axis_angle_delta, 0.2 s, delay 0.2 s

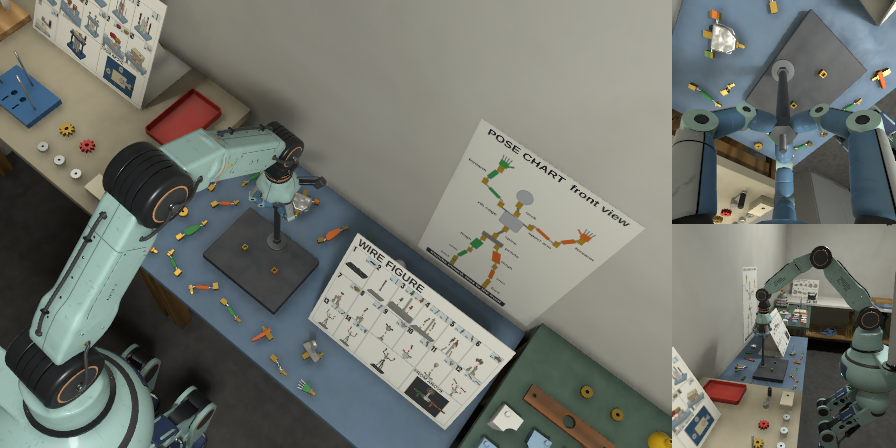R 515 -62 885, -1 -1 -100, -100 -8 1, 16, tips 0 -17 132, 13 8 132, -15 9 132. Base. Camera -41 -463 2192, 41 18 -89, 57 -82 9

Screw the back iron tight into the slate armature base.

position: -0.1 0.1 0.1; rotation: -0.39 0.64 0.66 0.3; gripper: 2.5; thumb: 0.0 -0.6 0.0; index: 0.4 0.3 0.0; middle: -0.5 0.3 0.0
base: 0.0 0.0 0.0
